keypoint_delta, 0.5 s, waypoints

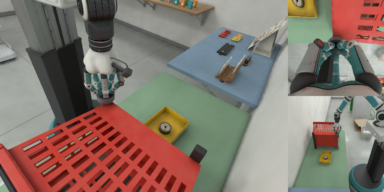R -96 353 403, 0 100 0, -100 0 8, 22, tips 0 -19 145, 17 -6 145, 13 13 145, -11 16 145, -19 -6 145. Base. Camera 658, 6 67 74, 100 -9 0

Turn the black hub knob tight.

R499499501506501499497501498t500497500i501499500m501501500r499502501l498499500 B500500500
